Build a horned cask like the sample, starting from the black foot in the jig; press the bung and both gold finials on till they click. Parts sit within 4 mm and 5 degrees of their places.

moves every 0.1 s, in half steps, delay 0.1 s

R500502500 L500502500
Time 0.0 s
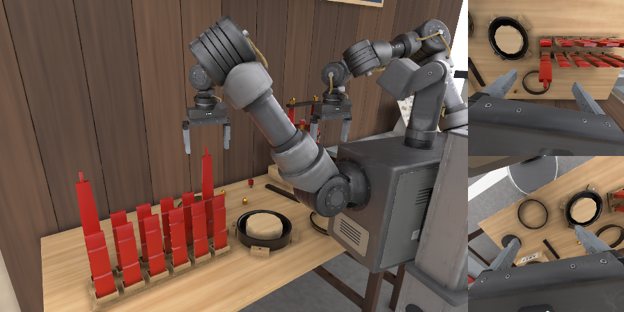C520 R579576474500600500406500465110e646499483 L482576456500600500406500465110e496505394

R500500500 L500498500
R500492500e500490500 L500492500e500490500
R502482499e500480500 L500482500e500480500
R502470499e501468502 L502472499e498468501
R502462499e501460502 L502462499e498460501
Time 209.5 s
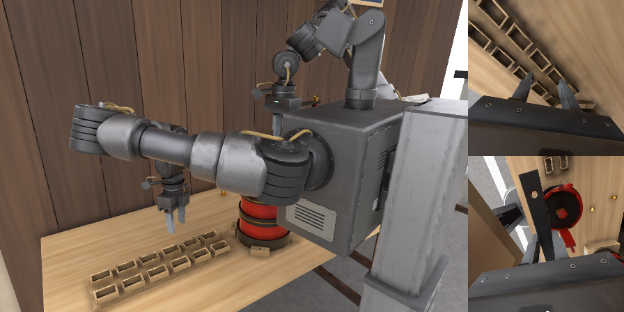C520 R537568458499600500445500583025e582479503 L456636443500600500537500593050e431543394

hold
R501502502
hold
R500502500
hold
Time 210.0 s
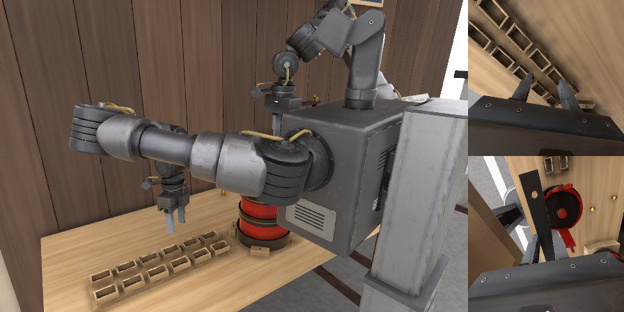C520 R537568458499600500445500584025e582480503 L456636443500600500537500593050e431543394

R494502508501500497500
R486502523
R478502536503502495500
R472502543503502495500
R472504543505502494500
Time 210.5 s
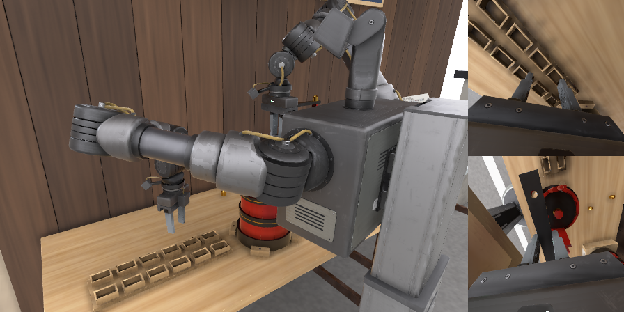C520 R534568462501600500445500584025e581480504 L456636443500600500537500593050e431543394

R474506538
R482510529
R490514516502500499500
R497520505
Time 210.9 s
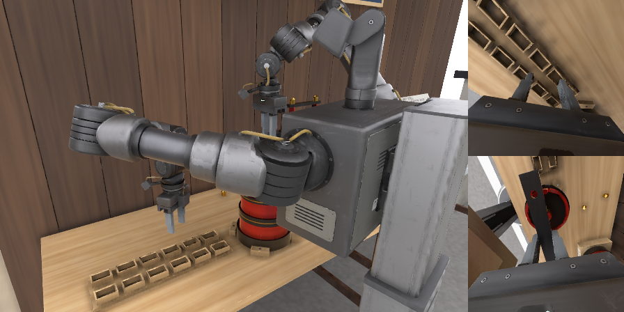C520 R529569469504600502446500584025e578482504 L456636443500600500537500593050e431543394

R500522500
R499518498
R497510497
R495508497
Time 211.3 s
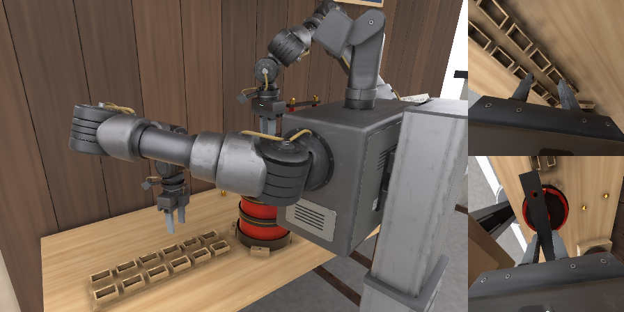C520 R529573470504600503446500584025e576483505 L456636443500600500537500593050e431543394

R497512497
R499520498499500503500e498506507
R502524499497500505500e500510515
R503526501495502506500e500512519
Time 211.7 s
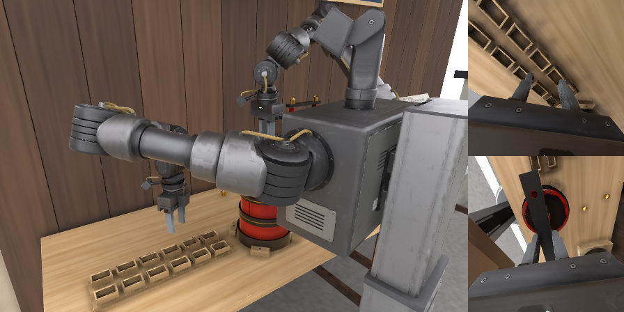C520 R528575469504600503446500584025e575484505 L456636443500600500537500593050e431543394

R503526501495500506500
R501522502
R502514499499500503500
hold
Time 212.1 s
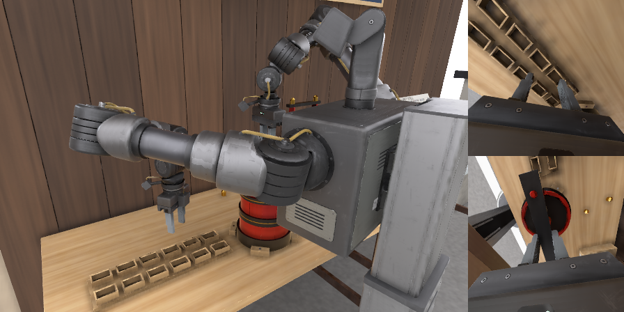C520 R528580470500600500446500584025e574486508 L456636443500600500537500593050e431543394

R502502499
R500502500
R500502500500500500517
hold
R500502500
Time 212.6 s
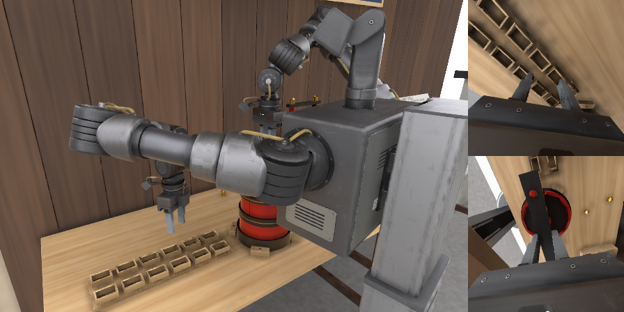C520 R529580470500600500446500584025e574487509 L456636443500600500537500593050e431543394

hold
hold
hold
hold
hold
